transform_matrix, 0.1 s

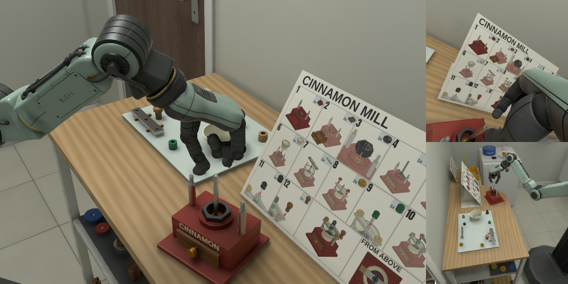R 477 -606 202, 4 -3 -100, 86 -50 5, 9, tips 20 36 148, 21 76 150, 8 53 89, -13 49 79. Base. Camera 47 -1087 668, 55 63 -55, 75 -66 0
matrix: 0.502 0.864 0.039 0.477 0.865 -0.501 -0.034 -0.606 -0.010 0.051 -0.999 0.202; gripper: 0.009; thumb: 0.020 0.036 0.148; index: 0.021 0.076 0.150; middle: 0.008 0.053 0.089; ring: -0.013 0.049 0.079
base: 0.000 0.000 0.000

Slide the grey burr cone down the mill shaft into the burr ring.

matrix: 0.501 0.864 0.038 0.477 0.865 -0.500 -0.033 -0.606 -0.010 0.050 -0.999 0.205; ring: -0.013 0.048 0.079
